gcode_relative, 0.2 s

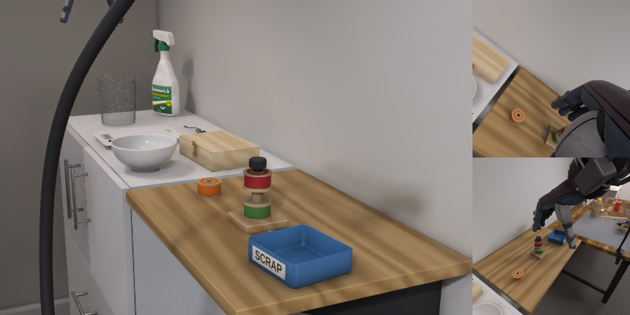R 373 139 362, 0 0 -100, 100 0 0, 81, tips 13 -10 103, 18 89 104, 3 90 105, -11 90 102, -24 88 86. Base. Camera 259 -1154 439, 28 92 -26, 96 -29 0

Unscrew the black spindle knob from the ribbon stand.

G91 G1 X1.2 Y1.3 Z-0.5 A-0.1 B0.1 C0.0 S80.6
M100 (base) 25.7 26.0 0.0
